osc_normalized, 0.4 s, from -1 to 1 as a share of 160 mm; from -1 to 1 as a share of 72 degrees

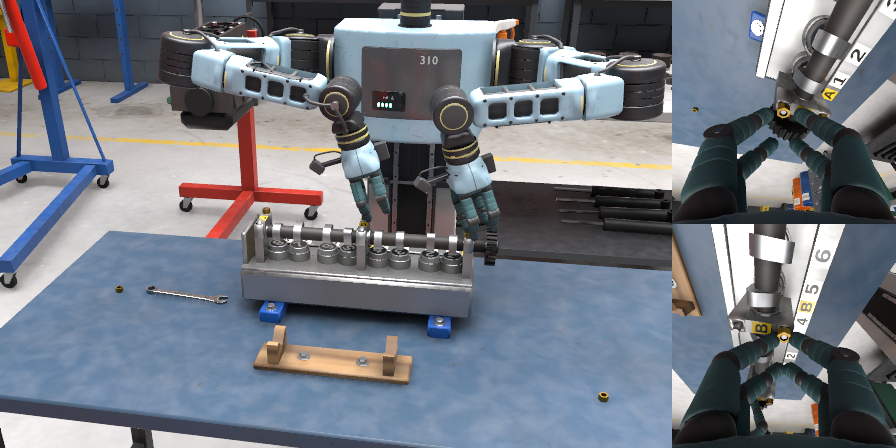R 320 -37 988, -5 29 -96, -98 -18 0, 8, tips 17 -12 131, 19 13 130, -19 6 128, -19 -7 128. L 363 154 990, -10 28 -96, -94 -34 0, 20, tips 19 18 131, 19 -18 131, -19 -14 130, -19 14 130. Base. Camera 1542 126 1516, -89 -17 -41, -19 98 -1

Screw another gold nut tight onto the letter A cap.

[0.072, -0.039, -0.001, -0.001, 0.001, -0.623, 1.00, -0.002, 0.006, -0.003, 0.000, -0.007, -0.001, 0.000, -0.010, -0.001, 0.000, 0.007, -0.001, -0.042, -0.073, 0.000, 0.004, 0.000, 0.658, 0.63, 0.000, 0.000, 0.000, 0.000, 0.000, 0.000, 0.000, -0.008, 0.003, 0.000, 0.008, 0.002, 0.000, 0.000, 0.000]
